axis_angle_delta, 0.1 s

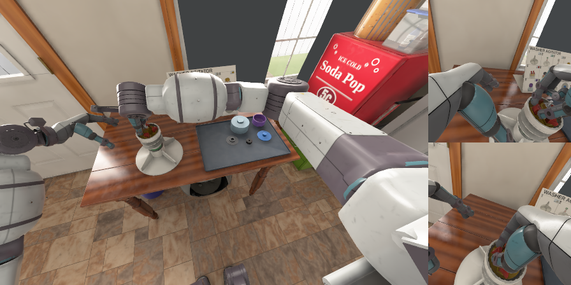R 712 151 959, 4 25 -97, 99 -11 1, 5, tips 22 39 153, 24 74 155, 9 55 78. L 722 267 959, 1 -70 -71, -100 -1 0, 119, tips 21 14 152, 30 -130 154, 6 -130 154. Base. Head -17 51. Camera 201 -23 1403, 60 -19 -78, -30 -95 0

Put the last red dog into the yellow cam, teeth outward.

right position: 0.1 0.2 -0.2; rotation: -1.00 0.07 0.00 6.0; gripper: 0.0; thumb: 0.2 1.5 -0.4; index: 0.2 -1.3 -0.4; middle: 0.0 0.0 0.1
left position: 0.1 0.0 0.0; thumb: 0.0 0.0 0.0; index: 0.0 0.0 0.0; middle: 0.0 0.0 0.0
base: 0.0 0.0 0.0
